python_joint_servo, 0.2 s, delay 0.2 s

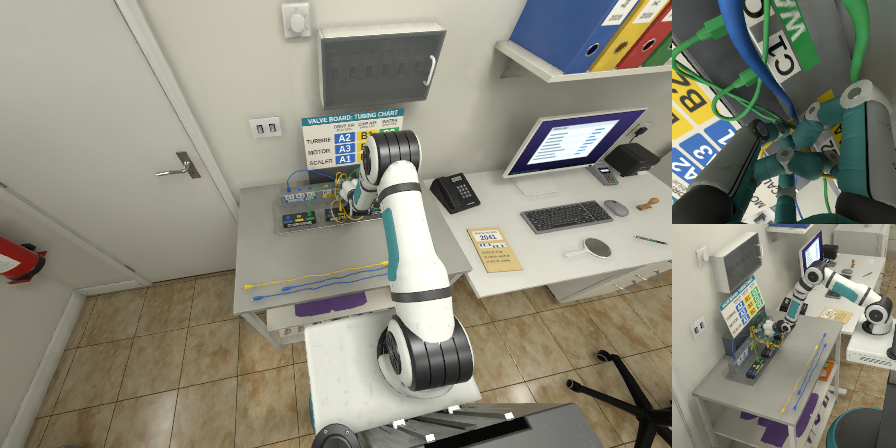R joints 3 58 100 2 -46 -99, 794 -42 950, 92 -7 -39, 2 99 -13, 14, tips 0 -2 144, 26 -8 108, 16 21 108, -6 16 147, 20 7 93. Torso joints 794. Base. Camera 15 172 1732, 58 -12 -81, -20 -98 0
arm.servo_j([0.048, 1.019, 1.754, 0.039, -0.799, -1.732])
arm.gripper.move(0.014)
arm.move_thumb(0.000, -0.002, 0.144)
arm.move_index(0.026, -0.008, 0.108)
arm.move_middle(0.016, 0.021, 0.108)
arm.move_ring(-0.006, 0.016, 0.147)
arm.move_little(0.020, 0.007, 0.093)
torso.move(0.794)
base.move(0.000, 0.000, 0.000)

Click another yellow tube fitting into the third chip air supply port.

arm.servo_j([0.045, 1.018, 1.755, 0.047, -0.798, -1.735])
arm.gripper.move(0.026)
arm.move_thumb(0.000, -0.021, 0.150)
arm.move_index(0.026, -0.008, 0.109)
arm.move_middle(0.016, 0.022, 0.108)
arm.move_ring(-0.008, 0.020, 0.147)
arm.move_little(0.020, 0.007, 0.094)
